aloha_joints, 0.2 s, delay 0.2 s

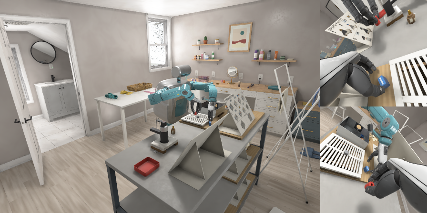R joints 118 64 -84 85 120 -81 -42, 536 -325 172, 0 0 -100, 40 92 0, 10, tips 15 31 124, 21 57 125, 4 55 126. L joints 111 -13 -93 46 100 -54 -2, 588 -183 83, 0 0 -100, -48 88 0, 50, tips 15 -14 124, 21 -79 125, 4 -80 126. Torso joints 196. Base. Camera 1250 -1461 665, -66 68 -32, 73 69 -4
[1.931, -0.235, -1.630, 0.809, 1.746, -0.947, -0.033, 0.52, 0.015, -0.014, 0.124, 0.021, -0.079, 0.125, 0.004, -0.080, 0.126, 2.052, 1.121, -1.474, 1.486, 2.099, -1.420, -0.736, 0.10, 0.015, 0.031, 0.124, 0.021, 0.057, 0.125, 0.004, 0.055, 0.126, 0.196, 0.000, 0.000, 0.000]

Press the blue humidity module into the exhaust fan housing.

[1.919, -0.234, -1.639, 0.815, 1.731, -0.929, -0.019, 0.51, 0.015, -0.017, 0.124, 0.021, -0.077, 0.125, 0.004, -0.077, 0.126, 2.051, 1.121, -1.474, 1.486, 2.099, -1.420, -0.737, 0.00, 0.016, 0.038, 0.123, 0.021, 0.050, 0.123, 0.004, 0.054, 0.125, 0.196, 0.000, 0.000, 0.000]
